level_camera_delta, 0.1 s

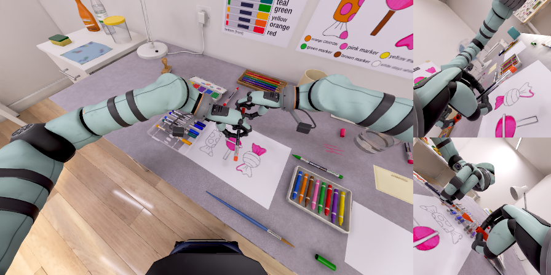R 105 316 294, -49 86 12, -82 -50 27, 2, tips 15 29 90, 15 48 92, 5 38 53. L 90 315 210, 48 87 -13, -85 50 18, 0, tips 15 -30 91, 15 -47 91, 6 -38 53. Base. Head 0 33. Camera 388, 0 84 55, 100 0 0

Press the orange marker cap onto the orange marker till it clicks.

R499500499503499499498t501505498i501494497m500500501 L501500501497504501500t501494498i502506497m500500501 B500500500
